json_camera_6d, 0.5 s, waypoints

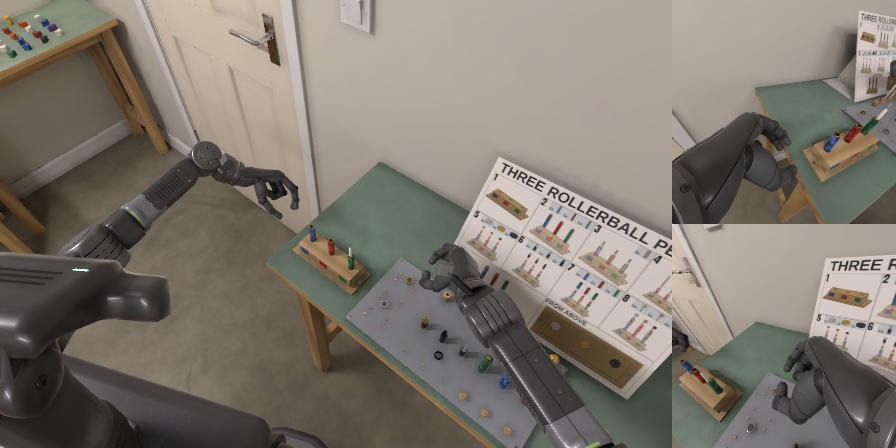R 181 90 867, -52 17 84, 50 -74 46, 8, tips 17 31 107, 18 63 108, 6 44 74, -10 41 66, -21 39 59. L -122 -36 1057, 46 85 26, -76 53 -37, 30, tips 15 -25 124, 23 -69 125, 6 -69 125, -10 -40 66, -21 -39 60. Base. Camera 868, -5 -61 -79
{"right": {"position": [0.181, 0.090, 0.867], "rotation": [-0.691, -0.657, -0.300, 0.501, -0.735, 0.457], "gripper": 0.008, "thumb": [0.017, 0.031, 0.107], "index": [0.018, 0.063, 0.108], "middle": [0.006, 0.044, 0.074], "ring": [-0.010, 0.041, 0.066], "little": [-0.021, 0.039, 0.059]}, "left": {"position": [-0.122, -0.036, 1.057], "rotation": [0.451, 0.027, -0.892, -0.762, 0.532, -0.369], "gripper": 0.030, "thumb": [0.015, -0.025, 0.124], "index": [0.023, -0.069, 0.125], "middle": [0.006, -0.069, 0.125], "ring": [-0.010, -0.040, 0.066], "little": [-0.021, -0.039, 0.060]}, "base": [0.000, 0.000, 0.000]}

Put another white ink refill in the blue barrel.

{"right": {"position": [0.250, 0.103, 0.841], "rotation": [-0.972, -0.206, -0.117, 0.118, -0.849, 0.515], "gripper": 0.007, "thumb": [0.017, 0.031, 0.107], "index": [0.018, 0.063, 0.108], "middle": [0.006, 0.044, 0.073], "ring": [-0.010, 0.041, 0.066], "little": [-0.021, 0.040, 0.059]}, "left": {"position": [-0.122, -0.036, 1.057], "rotation": [0.451, 0.027, -0.892, -0.762, 0.532, -0.369], "gripper": 0.030, "thumb": [0.015, -0.024, 0.124], "index": [0.023, -0.069, 0.125], "middle": [0.006, -0.070, 0.125], "ring": [-0.010, -0.040, 0.067], "little": [-0.022, -0.039, 0.060]}, "base": [0.000, 0.000, 0.000]}
